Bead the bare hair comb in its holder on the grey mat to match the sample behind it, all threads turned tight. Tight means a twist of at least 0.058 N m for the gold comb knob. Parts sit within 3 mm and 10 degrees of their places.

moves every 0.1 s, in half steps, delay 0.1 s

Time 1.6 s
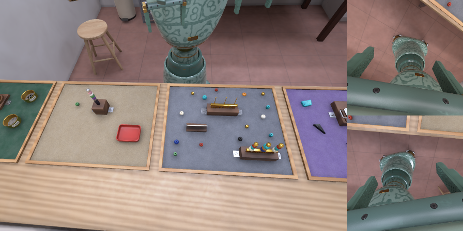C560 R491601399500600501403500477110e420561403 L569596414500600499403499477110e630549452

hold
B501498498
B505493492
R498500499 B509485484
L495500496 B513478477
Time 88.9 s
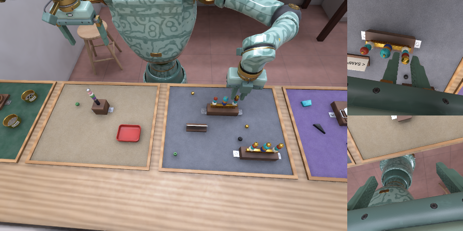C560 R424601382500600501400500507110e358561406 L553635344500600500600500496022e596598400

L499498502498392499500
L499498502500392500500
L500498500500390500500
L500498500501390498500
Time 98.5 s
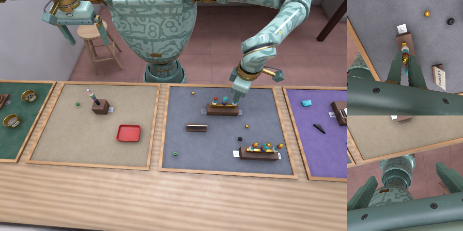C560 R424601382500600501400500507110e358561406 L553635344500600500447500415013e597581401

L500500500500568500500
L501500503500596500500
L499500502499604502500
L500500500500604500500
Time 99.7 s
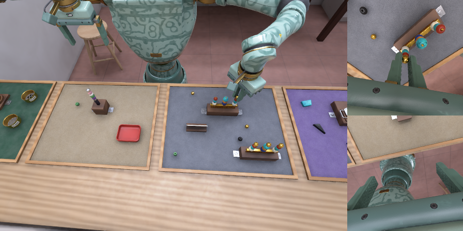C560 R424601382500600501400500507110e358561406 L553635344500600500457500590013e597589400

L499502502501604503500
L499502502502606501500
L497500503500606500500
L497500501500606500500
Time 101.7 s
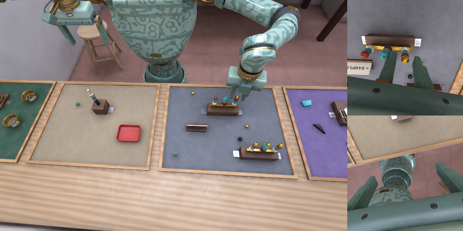C560 R424601382500600501400500507110e358561406 L553635344500600500597500475030e595600399

L504448495500462500500
L509444489500428500500
L519468476498410499500
L527496463499406497500
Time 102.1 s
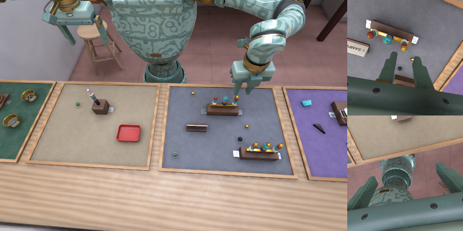C560 R424601382500600501400500507110e358561406 L555624342499600500599501511030e595593398

L527522462501406498500
L526540465500406500500
L524548469498404499500
L521552472498404499500
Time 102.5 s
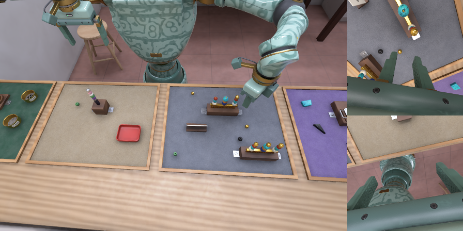C560 R424601382500600501400500507110e358561406 L561630333499600501567500575030e594591396

L519554476498406499500
L518554477499406497500
L515556480499406497500
L511558485498410499500
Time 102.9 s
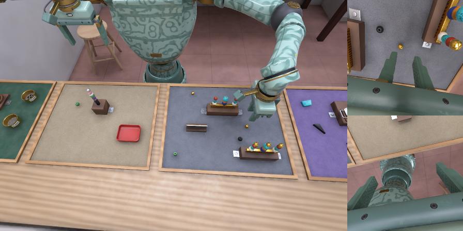C560 R424601382500600501400500507110e358561406 L565642328500600501500499600030e592594394

L508548492498432499500
L505536498498458499500
L501518498498480499500
hold
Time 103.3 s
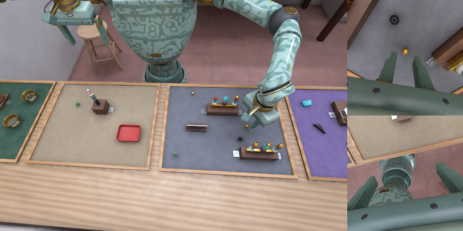C560 R424601382500600501400500507110e358561406 L566652326500600500456500590030e591597394

hold
hold
L497514501
L496530500
L497534501
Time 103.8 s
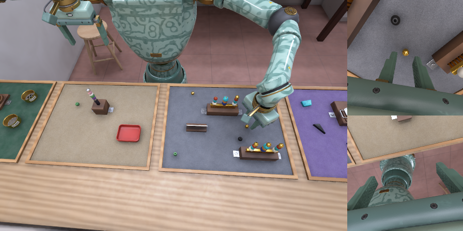C560 R424601382500600501400500507110e358561406 L566655326500600500456500590030e591599393

L499528502
L499516502
hold
hold
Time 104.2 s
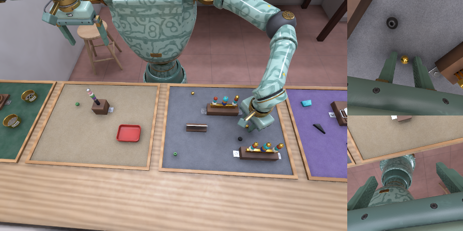C560 R424601382500600501400500507110e358561406 L566660326500600500456500590030e591600393

hold
L500498500500500500470
hold
hold
hold
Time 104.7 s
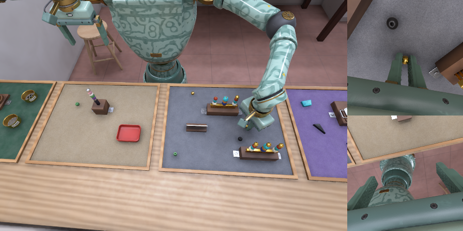C560 R424601382500600501400500507110e358561406 L566660326500600500456500590012e590600393

L499490502
L499472502
L499454502500478500500
L497442503500442500500
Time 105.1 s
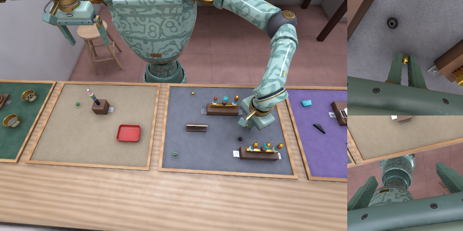C560 R424601382500600501400500507110e358561406 L566657326500600500456500590012e591599394

L492438508500418500500e504458500
L489438511500408500500
L486440513500406500500
L480442517500404500500
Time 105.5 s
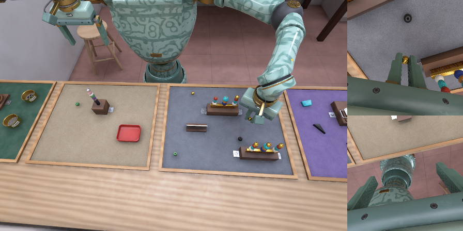C560 R424601382500600501400500507110e358561406 L564644327500600499415500553012e592591394

L473448523500404500500
L468454528500404500500
L462462532500404500500
L458470537502404501500
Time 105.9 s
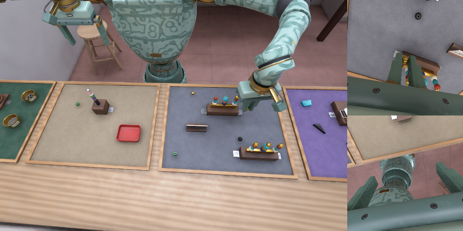C560 R424601382500600501400500507110e358561406 L557632333500600499403500474012e593582396

L455480539502406501500
L452488540500406500500
L456496536500418500500
L466500529500442500500
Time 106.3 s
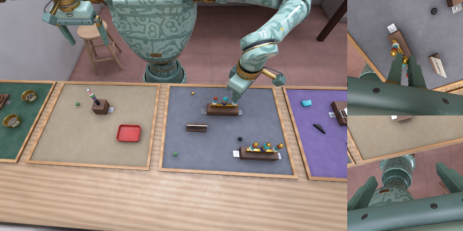C560 R424601382500600501400500507110e358561406 L548628340500600500437500422012e593577397

L478500521500468500500
L490500509
hold
L500500500500500500500
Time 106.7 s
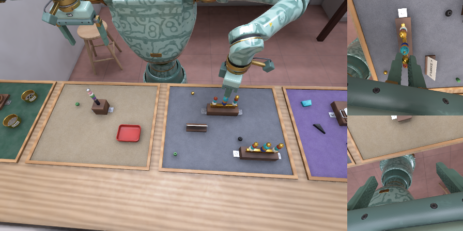C560 R424601382500600501400500507110e358561406 L543629344500600500462500408012e593575397

hold
hold
L501510503
L503522503
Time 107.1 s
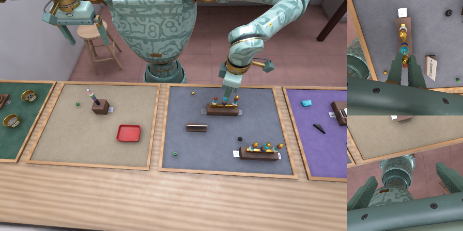C560 R424601382500600501400500507110e358561406 L543629344500600500462500408012e593575397

L503524503
L501518503
L499514502
L500510500500506500500
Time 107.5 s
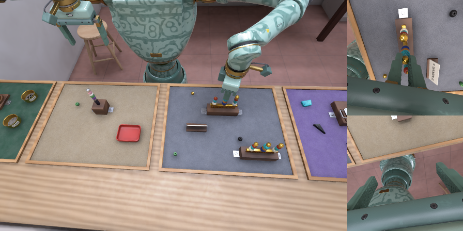C560 R424601382500600501400500507110e358561406 L544634345500600500462500408012e593577397

L500504500499546502500
L499504502502588501500
L499504502502606501500
L499504502502610501500
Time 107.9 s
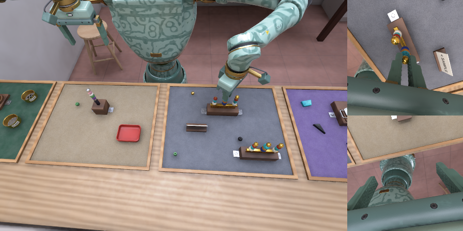C560 R424601382500600501400500507110e358561406 L544634345500600500426500433012e594579397

L499504502502610501500
L499504502502612501500
L499504502502612501500
L501504503502610501500
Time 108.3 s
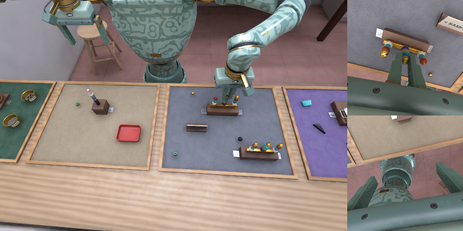C560 R424601382500600501400500507110e358561406 L544634345500600500401500510012e594583396

L501504503502610501500
L500504500502612501500
L500504500502612501500
L501502503502610501500
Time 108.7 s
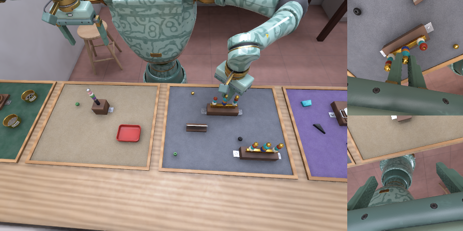C560 R424601382500600501400500507110e358561406 L544634344500600500441500580012e594587396

L501504503502610501500
L502504501502612501500
L500502500502612501500
L499502502502612501500
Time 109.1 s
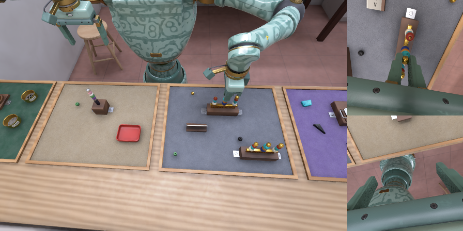C560 R424601382500600501400500507110e358561406 L544634345500600500520500598012e593591396

L501502503499610502500
L501502503499610502500
L502502501502610501500
L500502500502610501500
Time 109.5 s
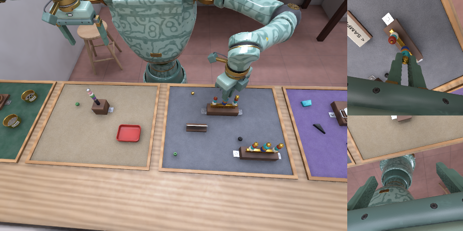C560 R424601382500600501400500507110e358561406 L544634345500600499586500551012e593596396

L500502500502610501500
L499502502499612502500
L499502502499612502500
L499502502502610501500
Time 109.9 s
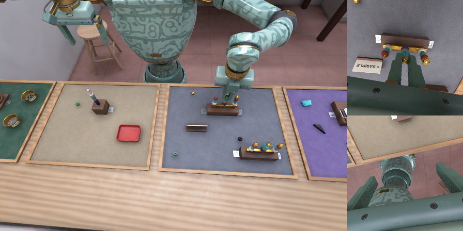C560 R424601382500600501400500507110e358561406 L544635345500600499596500471012e592600395

L500502500502610501500e496514500
L500502500501604503500
L501502503499566502500
L501502503500524500500
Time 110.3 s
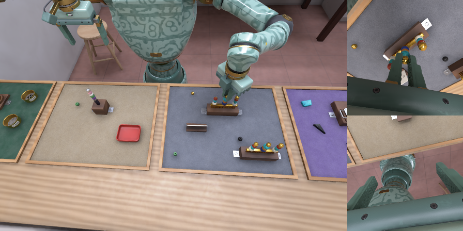C560 R424601382500600501400500507110e358561406 L544635345500600500549500413012e590604395

hold
hold
L500502500502500501510
hold
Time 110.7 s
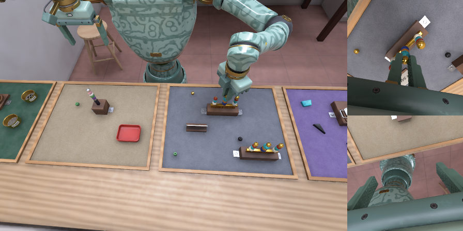C560 R424601382500600501400500507110e358561406 L544635345500600499544500410012e590605395

hold
hold
L499498502500492500500
L499500502499454497500
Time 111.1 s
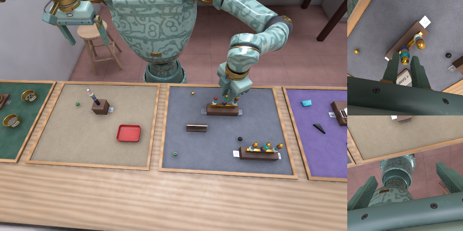C560 R424601382500600501400500507110e358561406 L544635345499600500545500411022e590605395

L501500503499412497500
L501498503500394500500
L500498500500390500500
L500498500498390499500
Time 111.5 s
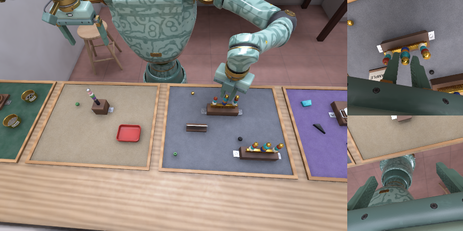C560 R424601382500600501400500507110e358561406 L544635345500600500590500456022e592601395

L500498500498392499500
L499498502500392500500
L499498502500390500500
L500498500500390500500
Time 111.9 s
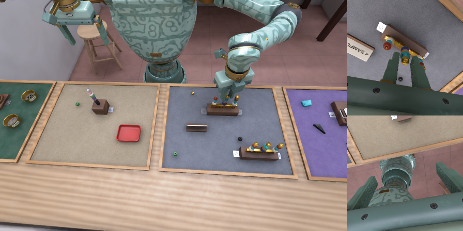C560 R424601382500600501400500507110e358561406 L544635345500600500593500537022e593595396

L500500500500392500500
L500500500499390497500
L499498502499390497500
L499498502500392500500
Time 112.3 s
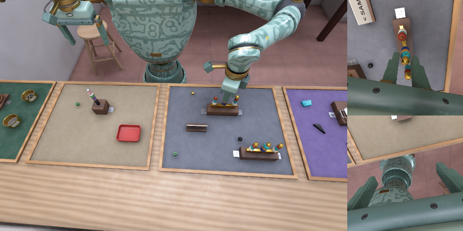C560 R424601382500600501400500507110e358561406 L544635344500600500534500594022e594591396

L501498503500392500500
L502498501500390500500
L500500500500390500500
L499500502500390500500
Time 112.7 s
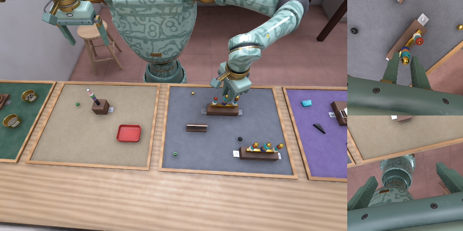C560 R424601382500600501400500507110e358561406 L544635345500600500453500588022e594587396

L499498502499390497500
L499498502499392497500
L500498500500392500500
L500498500500390500500
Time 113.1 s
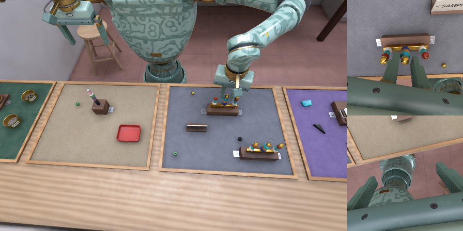C560 R424601382500600501400500507110e358561406 L544635345500600500403500525022e594583397

L499498502498390499500
L499498502498392499500
L500498500500392500500
L500498500500390500500
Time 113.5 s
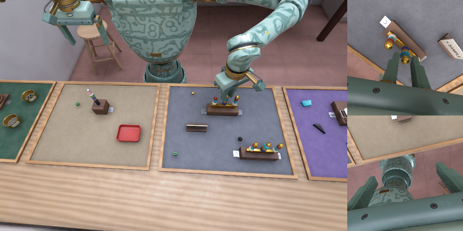C560 R424601382500600501400500507110e358561406 L544635345500600500416500445022e594579397

L499500502498398499500
L499500502498436499500
L499498502500478500500
L502498501
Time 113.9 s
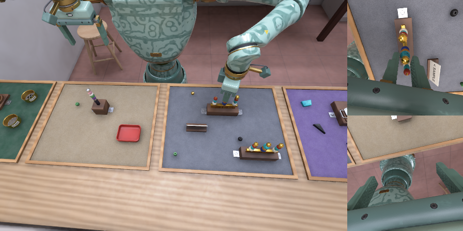C560 R424601382500600501400500507110e358561406 L543635345500600500462500408022e593576397

hold
hold
hold
L499498502500500500478
hold
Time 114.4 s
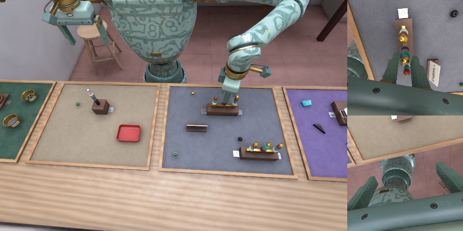C560 R424601382500600501400500507110e358561406 L544635345500600500462500408022e593576397

hold
L500500500
L500500500500526500500
L500500500500570500500
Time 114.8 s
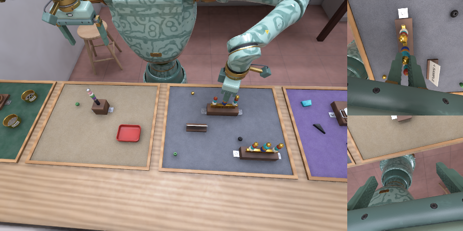C560 R424601382500600501400500507110e358561406 L544635345500600500455500411012e593576397

L499500502500598500500
L499500502501608503500
L499500502501610503500
L500500500500610500500
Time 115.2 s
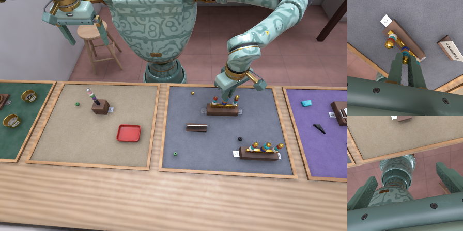C560 R424601382500600501400500507110e358561406 L544635345500600500408500460012e594579397

L500500500500608500500
L500500500502608501500
L502500501502610501500
L501500503500610500500
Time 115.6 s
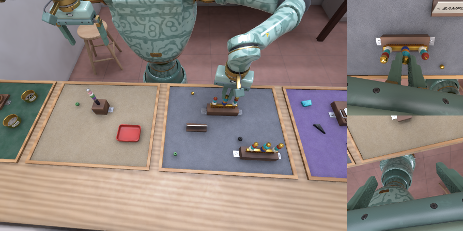C560 R424601382500600501400500507110e358561406 L544635344500600500413500550012e594584396

L499500502499610502500
L499500502502610501500
L499500502502608501500
L499500502502608501500
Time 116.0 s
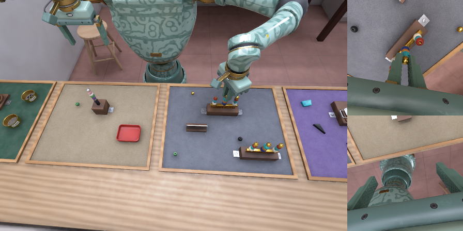C560 R424601382500600501400500507110e358561406 L544635345500600500469500595012e594587396

L499500502502610501500
L499500502500610500500
L499500502500608500500
L500500500502608501500
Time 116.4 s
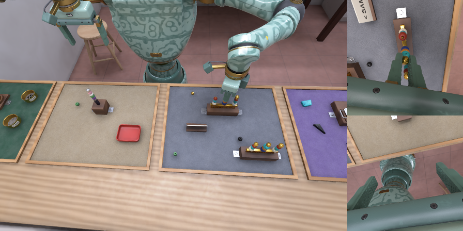C560 R424601382500600501400500507110e358561406 L544635345500600500550500587012e593591396

L500500500502610501500
L501500503501610503500
L501500503499610502500
L501500503500610500500
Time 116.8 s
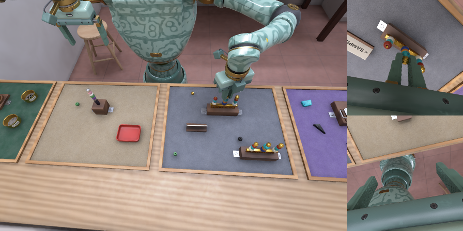C560 R424601382500600501400500507110e358561406 L544635345500600500598500521012e593596395

L500500500502608501500
L500500500502608501500
L499500502501610503500
L499500502499610502500
